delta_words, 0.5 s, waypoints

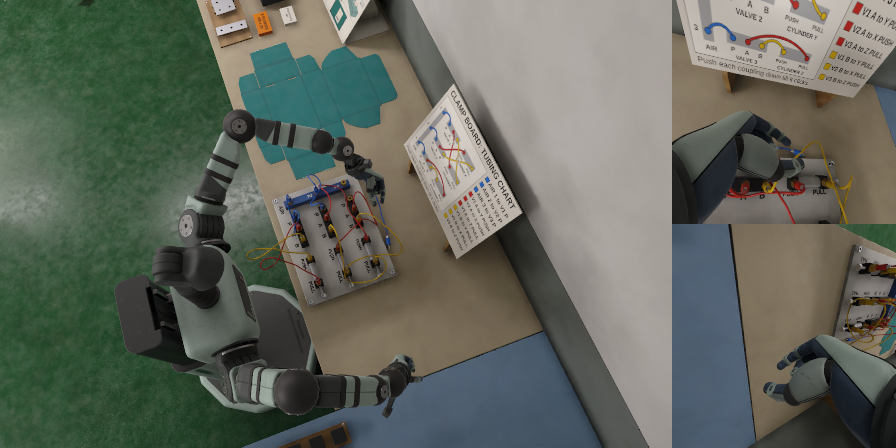R 159 1467 90, 72 67 -14, -43 60 67, 13, tips 13 22 105, 13 58 106, 5 36 62, -8 34 56. L 70 1433 590, 19 48 -86, -65 -60 -47, 13, tips 13 -22 105, 13 -57 106, 6 -36 62, -9 -34 55. Base. Camera 2408, -4 94 34, 100 4 0

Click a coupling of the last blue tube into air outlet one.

R right 0 tipaway 0 open 1t500500500i499500500m500500499r500501500 L right 44 down 65 near 12 tipaway 19 cw 23 tipright 21 open 1t500500500i500500500m499500500r500500500 B500500500
